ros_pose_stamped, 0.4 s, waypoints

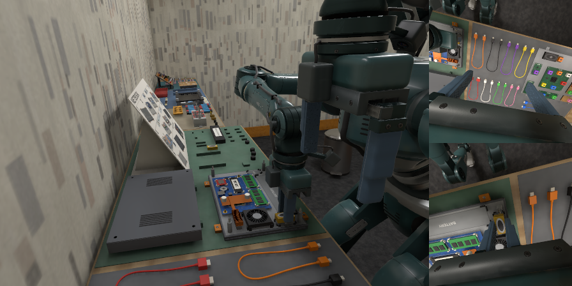R 358 117 40, 1 -1 -100, 0 100 -1, 19. L 398 325 266, 0 0 -100, 0 100 0, 110. Base. Camera 570 576 407, -12 -92 -37, -99 15 -5
right_pose: {position: {x: 0.3580, y: 0.1173, z: 0.0397}, orientation: {x: 0.002, y: 1.000, z: -0.003, w: 0.003}}
right_gripper: {position: 0.0189}
left_pose: {position: {x: 0.3978, y: 0.3251, z: 0.2659}, orientation: {x: 0.000, y: 1.000, z: 0.000, w: 0.000}}
left_gripper: {position: 0.1100}
base: {forward: 0.0000, left: 0.0000, turn_left: 0.000}

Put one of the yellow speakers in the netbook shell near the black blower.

right_pose: {position: {x: 0.3573, y: 0.1173, z: 0.0359}, orientation: {x: 0.002, y: 1.000, z: -0.003, w: 0.003}}
right_gripper: {position: 0.0152}
left_pose: {position: {x: 0.3977, y: 0.3251, z: 0.2658}, orientation: {x: 0.000, y: 1.000, z: 0.000, w: 0.000}}
base: {forward: 0.0001, left: 0.0001, turn_left: 0.000}
